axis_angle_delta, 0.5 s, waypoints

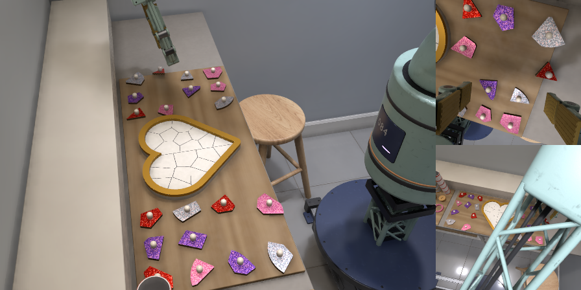R 687 -323 128, -24 12 -96, 9 -98 -15, 119. Base. Camera 771 752 783, -15 -70 -70, -98 22 -1

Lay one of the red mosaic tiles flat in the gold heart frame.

position: 3.4 -6.4 -4.3; rotation: 0.44 -0.60 0.67 27.6; gripper: 4.3
base: 0.0 0.0 0.0
